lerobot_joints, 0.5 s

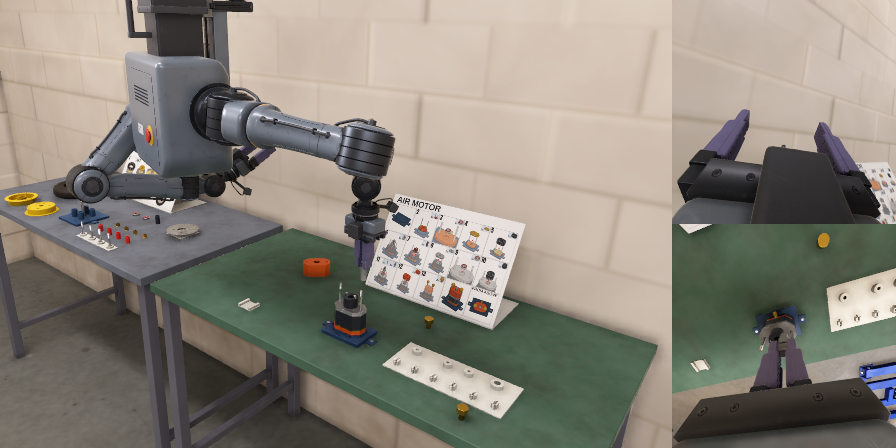R joints 83 71 -101 127 -77 -12 -51, 342 -331 1056, 1 0 -100, 26 -96 0, 12. L joints -52 -6 1 138 -7 35 -4, 328 233 1246, 86 0 51, 0 -100 0, 94. Torso joints 586. Base. Camera -401 -1396 1640, 49 80 -35, 85 -52 2
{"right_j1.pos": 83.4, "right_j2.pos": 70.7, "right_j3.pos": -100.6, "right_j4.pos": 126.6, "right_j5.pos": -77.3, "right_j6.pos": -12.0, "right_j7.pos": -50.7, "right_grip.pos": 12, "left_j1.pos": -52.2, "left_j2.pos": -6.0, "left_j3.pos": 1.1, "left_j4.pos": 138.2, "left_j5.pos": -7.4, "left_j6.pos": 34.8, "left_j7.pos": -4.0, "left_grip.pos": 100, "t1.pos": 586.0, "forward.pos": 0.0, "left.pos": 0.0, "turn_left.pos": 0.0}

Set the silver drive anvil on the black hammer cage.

{"right_j1.pos": 78.7, "right_j2.pos": 70.6, "right_j3.pos": -102.7, "right_j4.pos": 129.1, "right_j5.pos": -73.7, "right_j6.pos": -17.3, "right_j7.pos": -53.3, "right_grip.pos": 0, "left_j1.pos": -52.2, "left_j2.pos": -6.1, "left_j3.pos": 1.1, "left_j4.pos": 138.1, "left_j5.pos": -7.4, "left_j6.pos": 34.8, "left_j7.pos": -4.0, "left_grip.pos": 100, "t1.pos": 586.1, "forward.pos": 0.2, "left.pos": 0.0, "turn_left.pos": 0.0}
